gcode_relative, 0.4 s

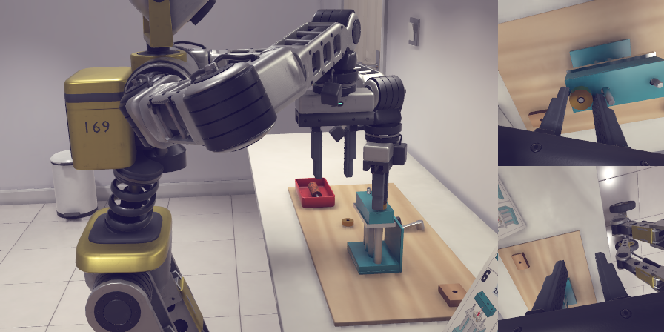R 316 -263 292, 0 0 -100, -100 1 0, 36. L 449 -54 159, 0 0 -100, 43 90 0, 31. Base. Camera 140 -1178 581, 5 96 -29, 100 -6 -3

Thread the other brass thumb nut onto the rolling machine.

T2 G91 G1 X-0.2 Y2.2 Z58.2 A0.0 B0.0 C0.9 S31.0
